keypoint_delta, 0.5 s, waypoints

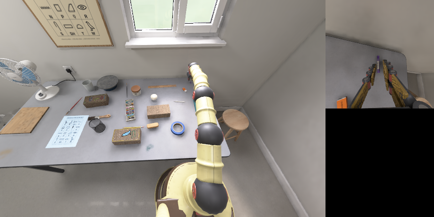R 305 757 972, 16 83 53, 94 -30 19, 22. Base. Head -3 53. Camera 813, 0 80 60, 100 0 0

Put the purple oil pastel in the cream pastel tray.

R497522518502500500502500500 B500499500
